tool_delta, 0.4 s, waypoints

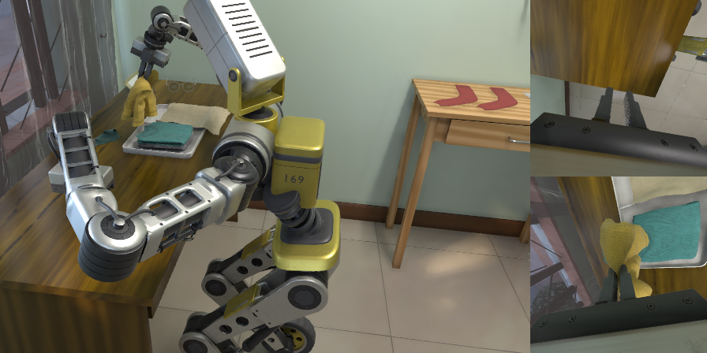R -373 508 1434, -37 93 6, 92 38 -12, 6. L -340 586 777, 1 100 0, 99 -1 -14, 20. Base. Camera 1484, 2 51 86, 100 -5 0

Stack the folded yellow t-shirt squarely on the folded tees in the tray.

R501510520507500501498 B500500500
